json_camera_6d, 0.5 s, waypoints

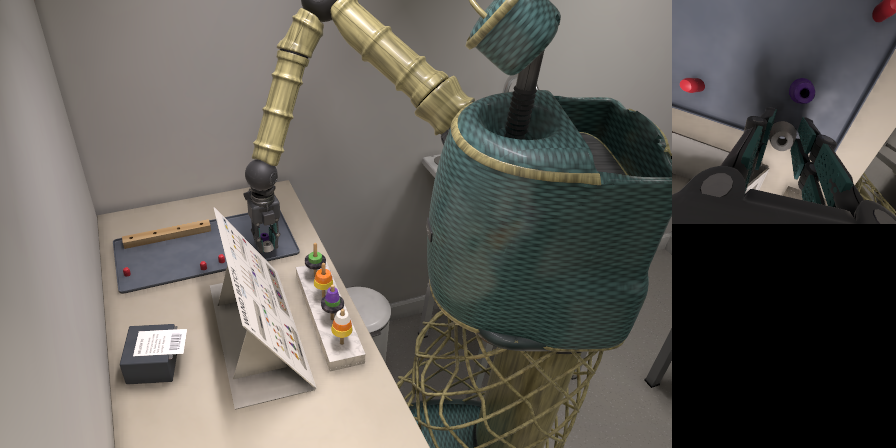R -204 49 1766, -2 79 61, 91 -24 33, 32. Base. Camera 2058, 1 -79 -61
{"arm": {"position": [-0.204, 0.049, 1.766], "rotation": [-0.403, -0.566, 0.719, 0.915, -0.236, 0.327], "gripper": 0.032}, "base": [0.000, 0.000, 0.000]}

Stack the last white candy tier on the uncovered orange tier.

{"arm": {"position": [-0.151, 0.026, 1.654], "rotation": [-0.840, -0.343, 0.420, 0.542, -0.508, 0.670], "gripper": 0.022}, "base": [0.000, 0.000, 0.000]}
